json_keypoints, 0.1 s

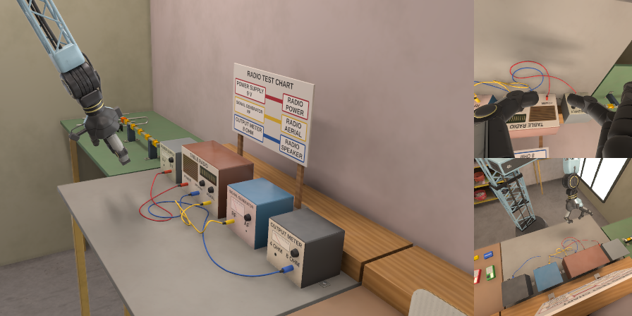R 741 36 183, 41 -8 -91, 45 89 12, 49, tips 0 -37 159, 30 125 157, 0 35 161, -30 125 157. Camera -293 -934 680, 83 44 -34, 48 -88 3
{"arm": {"points": [692.5, 45.8, 292.7, 725.8, 5.3, 179.4, 756.8, 66.3, 187.6], "thumb": [0.0, -37.1, 159.4], "index": [30.3, 124.9, 156.7], "middle": [0.0, 35.2, 161.4], "ring": [-30.3, 124.7, 156.5]}}

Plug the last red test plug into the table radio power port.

{"done": true}
